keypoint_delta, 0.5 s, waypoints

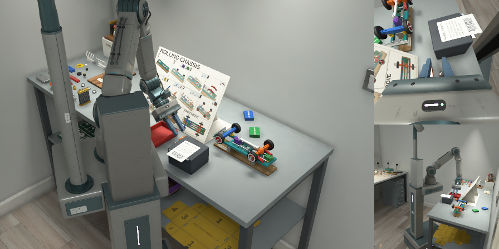R -33 1053 1482, 53 67 -52, -74 6 -67, 27. Base. Camera 1134, 0 57 82, 100 0 0

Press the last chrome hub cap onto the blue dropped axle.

R481515503499510518508504510 B500500500
